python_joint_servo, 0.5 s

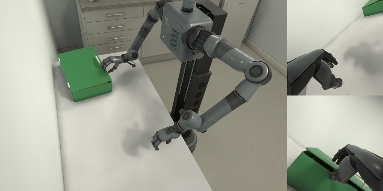R joints -17 59 -38 100 -98 -40 148, 452 -264 118, 72 5 -70, 69 5 72, 35, tips 16 21 123, 26 73 124, 6 73 124, -15 73 121. L joints -56 86 1 111 -32 1 104, 351 439 135, 5 -1 -100, -98 17 -5, 46, tips 16 -16 123, 26 -78 125, 6 -78 124, -15 -78 121. Torso joints 748. Base. Camera 724 977 1106, -30 -65 -70, -93 38 5
right.servo_j([-0.299, 1.024, -0.661, 1.743, -1.706, -0.703, 2.576])
right.gripper.move(0.035)
right.move_thumb(0.016, 0.021, 0.123)
right.move_index(0.026, 0.073, 0.124)
right.move_middle(0.006, 0.073, 0.124)
right.move_ring(-0.015, 0.073, 0.121)
left.servo_j([-0.982, 1.500, 0.017, 1.931, -0.555, 0.010, 1.808])
left.gripper.move(0.046)
left.move_thumb(0.016, -0.016, 0.123)
left.move_index(0.026, -0.078, 0.125)
left.move_middle(0.006, -0.078, 0.124)
left.move_ring(-0.015, -0.078, 0.121)
torso.move(0.748)
base.move(0.000, 0.000, 0.000)

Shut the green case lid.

right.servo_j([-0.276, 1.006, -0.679, 1.702, -1.728, -0.707, 2.599])
right.move_thumb(0.017, 0.020, 0.123)
right.move_ring(-0.015, 0.074, 0.121)
left.move_thumb(0.016, -0.015, 0.123)
left.move_ring(-0.015, -0.077, 0.121)
